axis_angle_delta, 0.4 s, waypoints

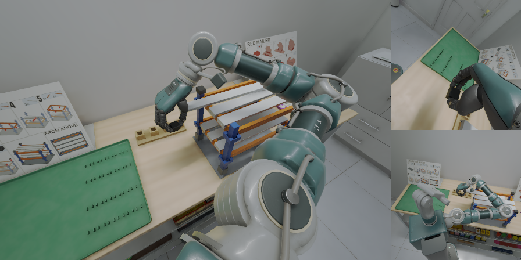R 332 -302 1103, -1 1 -100, 46 89 1, 21, tips 15 27 124, 24 63 125, 7 63 125, -10 43 56, -22 42 51. Base. Head -56 48. Camera 95 -71 1442, 38 -55 -74, -83 -56 0

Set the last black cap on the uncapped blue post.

position: -10.8 -4.6 5.7; rotation: 0.16 0.56 -0.82 1.8; gripper: 0.6; thumb: 0.2 2.1 -0.7; index: -0.2 -1.1 -0.4; middle: -0.1 -0.9 -0.4; ring: 0.0 -0.1 0.0; little: 0.0 0.0 0.0
base: 0.0 0.0 0.0
head: 0.1 0.0
